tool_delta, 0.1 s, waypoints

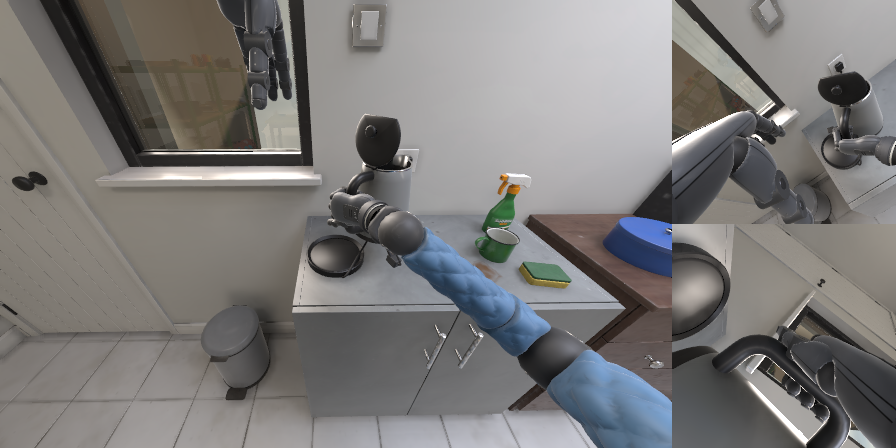R 38 262 500, 18 9 98, -98 9 17, 0, tips 66 97 78, 23 32 80, 6 28 78, -11 23 73. L -88 24 351, 0 100 0, 2 0 -100, 96, tips 17 13 122, 29 -106 123, 6 -107 125, -18 -107 121. Camera 496, 0 56 83, 100 0 0

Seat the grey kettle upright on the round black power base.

R496518493490497496500t503497502i500500498m500501497r500499495 L500501500500500500500
